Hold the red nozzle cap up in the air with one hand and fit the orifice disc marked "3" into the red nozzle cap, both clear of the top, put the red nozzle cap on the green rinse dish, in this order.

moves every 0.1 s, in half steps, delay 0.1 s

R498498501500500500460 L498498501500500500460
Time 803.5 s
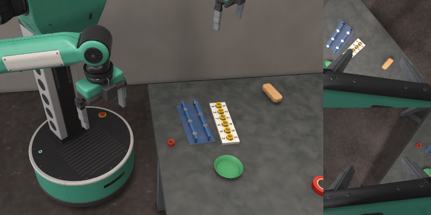C543 R470660418500600500571500571110e377618422 L564648523500600500571500571110e552606616

R502504503503504501460 L491508493499502498460
R507510508507510503460 L483522482496508498460
R513518511513514506460 L478530476493510497460
R518526515517520509469 L476532472493510497460
R523530519520524509500 L476532472493510497500
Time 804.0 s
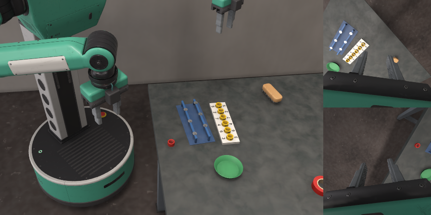C543 R472663420497600507576498565039e380620423 L561653519502600497574501567034e552607614

R525530518520526509500 L476532472493512497500
R526532520520526509500 L475532473493512497500
R526532520522526510500 L475532473493510497500
R527532519522526510500 L476532475493510497500e502508480
R527532519521526511500 L477532474493510497500
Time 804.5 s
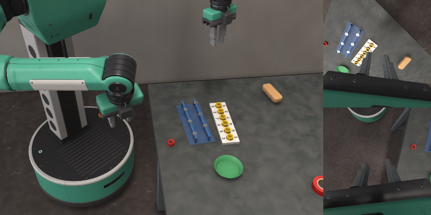C543 R481673425491595530591495541038e393627424 L554664511505599490581502558026e553611609

R526532520521526511500 L476532472493510497500
R527532519521528508500 L476532472493512497500
R528532520521528508500 L476532472493512497500
R528530520521526508500 L475532473493510497500
R530530519522526506500 L475532473493510497500
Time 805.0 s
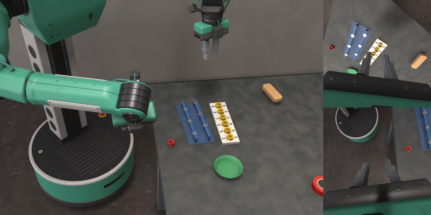C543 R489682430493586550599499516038e402635427 L548673503506599484587502549026e554615604

R532530518523526500500 L477532474493510497500
R531530517523528496500 L477532474493510497500
R531530517522528494500 L475532473493510497500e499510470
R532530518522528494500 L474530471493512497500
R534528517525526495500 L476530472493512497500
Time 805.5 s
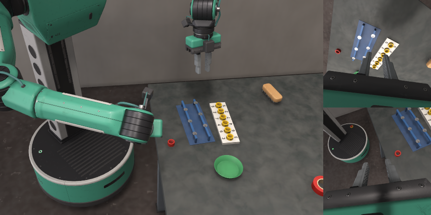C543 R498691435510573567599496490038e404646429 L543682495507597478592502540026e554618599

R535528516525526495500 L476534475493510497500
R535528516523528496500 L476532472493510497500
R533530516522528494500 L476532472493510497500
R531528514522528494500 L475530473493510497500
R531526514523526496500 L475532473493510497500
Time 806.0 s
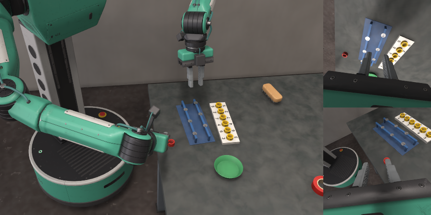C543 R508700439531556577593497465038e404658431 L537691487508596472595501531026e554624592

R529522513520522495500 L476532475493512497500
R523520512516520495500 L477532474495512496500e494516466
R517514509512516497500 L477532474493510497500e494512471
R510510506508510498500 L481520479495508499500e495512475
R504502502503504498500 L490508492e498514489
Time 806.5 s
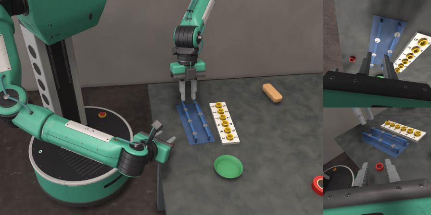C543 R514705441545544577586500450038e403666434 L531700480507594467598500521026e553627585

Le499504494
hold
hold
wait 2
R498496504 L499498503
L498496504
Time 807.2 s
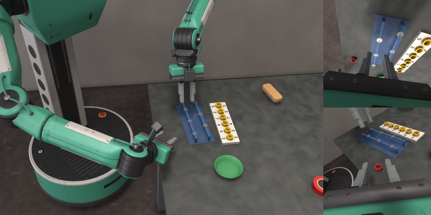C543 R514705441545544578586500450038e403666434 L531700480507594467598500521026e553627585

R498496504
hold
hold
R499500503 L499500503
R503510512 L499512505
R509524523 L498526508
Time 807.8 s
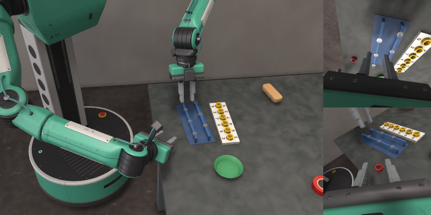C543 R514705441545544578586500449038e403666434 L531700480507594467598500521026e553628586

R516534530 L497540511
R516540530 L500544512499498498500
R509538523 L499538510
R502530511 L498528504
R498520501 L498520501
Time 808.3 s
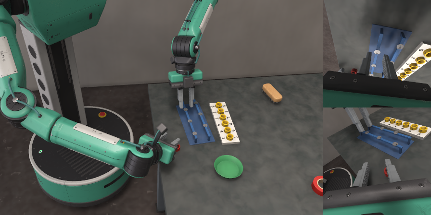C543 R517715448545544578586500450038e406671438 L531711482508594466598500522026e553634586

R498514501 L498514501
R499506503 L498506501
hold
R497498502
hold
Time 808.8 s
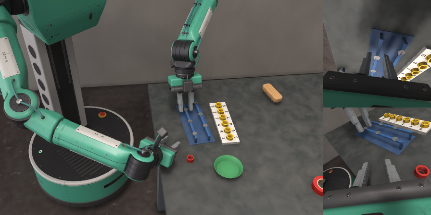C543 R517718448545544578586500450038e407672438 L531714482508594467598500522026e553635586

hold
hold
R498482501e505488497
R500466500500502500500e504482491
R505462492500506500500e502482492
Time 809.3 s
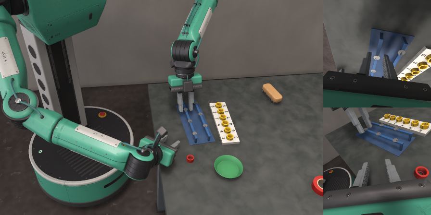C543 R518716448546544577586500449038e407671438 L531714482508594467598500522026e553635586

R512466486500512500500
R528478469500524500500
R540490458500534500500
R543496451500538500500
R543498451500538500500
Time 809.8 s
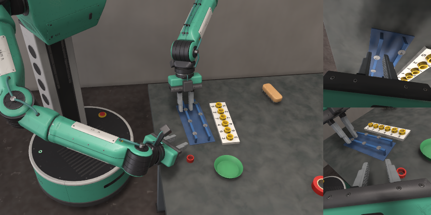C543 R526710438562544565572500431038e405668436 L531714482508594467598500522026e553635586

R537502457500534500500
R531508465500528500500
R517520481500516500500
R506528494
R500528500
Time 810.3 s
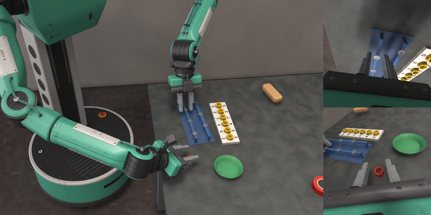C543 R533714431574544551557501418038e407669437 L531713482508594466598500522026e553635586

R497520502
R497510502
hold
hold
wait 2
R497498502500502500497 L498498501500500500497
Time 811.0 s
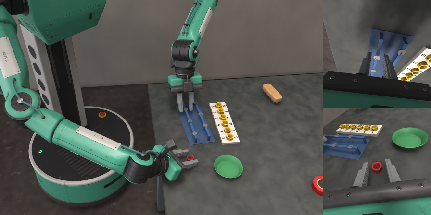C543 R533718430574544551557500418038e408672439 L531713482508594466598500522026e553635586

hold
R497498502500500500497 L498498501500500500497
hold
R499496503500500500497 L498498501500500500497
hold
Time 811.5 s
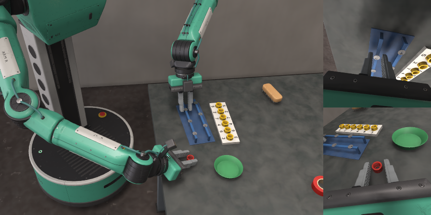C543 R533718431574544551556501417029e408672439 L531714482508594467598500522017e553635586

R498498501499500498497 L498498501500500500497
R498498501
R498498501500500500497 L499498503500500500497
hold
R497496502500500500497
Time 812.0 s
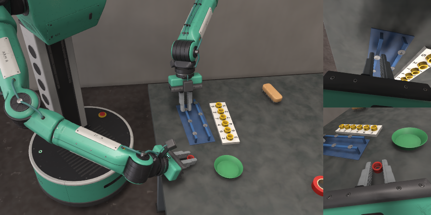C543 R533718430574544551556500417024e408672439 L531713482508594467598500522014e553635586

hold
R497490502 L498490501
R498478501 L498478501
R499462503 L500464500
R501450509e502490496 L502450499e500474500
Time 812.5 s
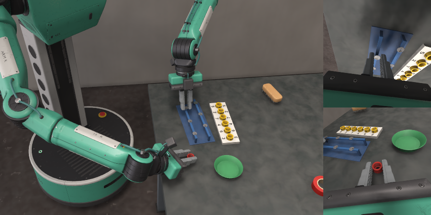C543 R533714431574544551556500417023e406670437 L531709482508594467598500522014e553633586

R511446522500502500500e501474490 L513444490505498501500e497468488
R526454543500506500500 L531444477514492503500
R539464561500510500500 L547448465520488507500
R547474575500510500500 L554452458523486507500
R549478578500510500500 L557454459523486507500
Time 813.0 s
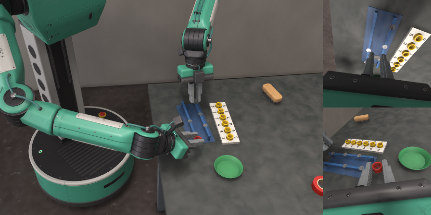C543 R541703443577544546551500414023e407665435 L541696475505598480596501530014e550626577

R550476580500512500500 L557454459523486507500
R546476573500512500500 L552458462520486507500
R540478567500510500500 L542466468516490504500e464494428
R532484553500508500500 L533476478513492502500e468496442
R526486543500506500500 L523482484510494501500e471500452
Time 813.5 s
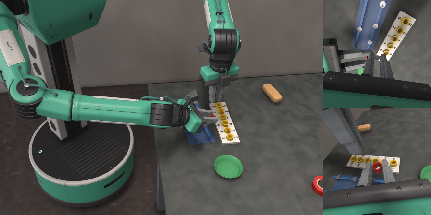C543 R553698461581544539543500410023e416658438 L554686466500600498592501540014e542623560

R515490529 L513488490505496501500e480504466
Le489502481
hold
R498498501 L497496502
hold
